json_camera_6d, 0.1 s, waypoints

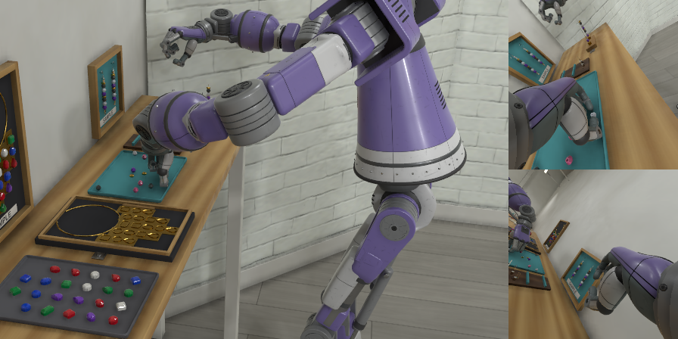R -236 -300 1900, -50 86 -11, -50 -39 -77, 8, tips 17 31 106, 18 64 108, 6 43 74, -10 40 66. L -207 30 1576, -5 90 44, 10 44 -89, 8, tips 17 -31 106, 18 -64 108, 6 -43 74, -10 -40 66. Base. Camera 729, 4 -90 -44
{"right": {"position": [-0.236, -0.300, 1.900], "rotation": [0.706, 0.334, -0.625, -0.499, -0.392, -0.773], "gripper": 0.008, "thumb": [0.017, 0.031, 0.106], "index": [0.018, 0.064, 0.108], "middle": [0.006, 0.043, 0.074], "ring": [-0.010, 0.040, 0.066]}, "left": {"position": [-0.207, 0.030, 1.576], "rotation": [0.994, -0.001, 0.107, 0.096, 0.444, -0.891], "gripper": 0.008, "thumb": [0.017, -0.031, 0.106], "index": [0.018, -0.064, 0.108], "middle": [0.006, -0.043, 0.074], "ring": [-0.010, -0.040, 0.066]}, "base": [0.000, 0.000, 0.000]}

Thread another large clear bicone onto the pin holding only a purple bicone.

{"right": {"position": [-0.237, -0.299, 1.899], "rotation": [0.706, 0.333, -0.625, -0.500, -0.392, -0.772], "gripper": 0.008, "thumb": [0.017, 0.030, 0.106], "index": [0.018, 0.064, 0.108], "middle": [0.006, 0.043, 0.075], "ring": [-0.010, 0.040, 0.067]}, "left": {"position": [-0.207, 0.034, 1.578], "rotation": [0.994, -0.004, 0.112, 0.102, 0.444, -0.890], "gripper": 0.007, "thumb": [0.017, -0.031, 0.107], "index": [0.018, -0.063, 0.108], "middle": [0.006, -0.043, 0.074], "ring": [-0.010, -0.040, 0.065]}, "base": [0.000, 0.000, 0.000]}
